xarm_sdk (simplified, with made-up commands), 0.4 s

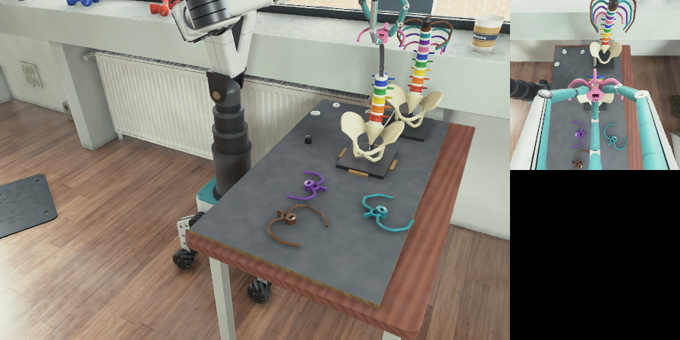R 564 -96 1151, 0 51 -86, 86 -44 -26, 26, tips 0 -20 199, 18 11 200, -15 9 199. Base. Camera 816 -1170 1451, -43 71 -55, 87 50 -4
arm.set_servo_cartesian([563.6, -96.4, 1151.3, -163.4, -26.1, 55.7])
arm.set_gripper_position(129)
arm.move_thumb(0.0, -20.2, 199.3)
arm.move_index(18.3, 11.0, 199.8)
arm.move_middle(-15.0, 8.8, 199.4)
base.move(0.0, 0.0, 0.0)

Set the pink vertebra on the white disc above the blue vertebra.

arm.set_servo_cartesian([563.3, -91.1, 1142.2, -163.4, -25.7, 54.9])
arm.set_gripper_position(59)
arm.move_thumb(0.0, -11.6, 196.8)
arm.move_index(6.8, 3.1, 195.8)
arm.move_middle(-4.6, 2.9, 195.9)
